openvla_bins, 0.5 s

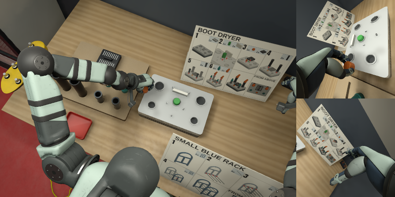R 445 -5 807, -1 35 94, 24 -91 34, 81, tips 13 -10 103, 18 89 104, 3 90 105, -11 90 102. L -12 -39 1055, 0 34 94, -87 46 -17, 22, tips 13 -22 104, 19 -55 105, 4 -58 105, -8 -36 47. Base. Camera 1124, 1 -35 -94

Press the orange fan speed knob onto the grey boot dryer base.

129 128 128 128 128 128 255 128 128 128 128 128 128 128 128 128 128 128 128 197 187 123 128 144 171 21 128 127 128 128 129 128 128 129 128 128 128 128 128 128 128
